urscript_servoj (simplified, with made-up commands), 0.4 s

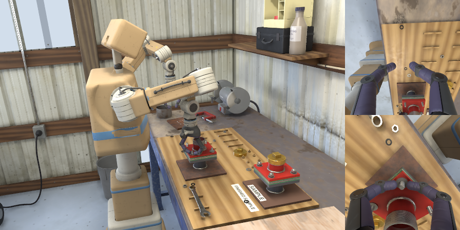R joints 105 8 -111 115 -67 5 61, 302 -104 119, 0 0 -100, -70 71 0, 17, tips 0 -18 130, 0 15 130. L joints 135 46 -120 132 -73 25 -8, 300 296 242, 0 0 -100, 100 0 0, 27, tips 0 22 146, 0 -21 147. Torso joints 584. Base. Camera -5 -1338 740, 17 93 -32, 98 -20 -7
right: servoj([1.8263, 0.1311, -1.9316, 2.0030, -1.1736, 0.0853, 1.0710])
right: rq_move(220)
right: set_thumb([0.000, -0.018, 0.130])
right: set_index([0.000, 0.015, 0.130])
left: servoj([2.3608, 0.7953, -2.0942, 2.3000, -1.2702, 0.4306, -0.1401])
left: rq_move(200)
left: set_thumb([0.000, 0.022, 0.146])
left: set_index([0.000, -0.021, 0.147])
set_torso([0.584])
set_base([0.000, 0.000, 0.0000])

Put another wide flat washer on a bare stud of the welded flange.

right: rq_move(212)
right: set_thumb([0.000, -0.022, 0.130])
right: set_index([0.000, 0.019, 0.130])
left: rq_move(201)
left: set_index([0.000, -0.022, 0.146])
set_base([0.000, 0.000, -0.0003])
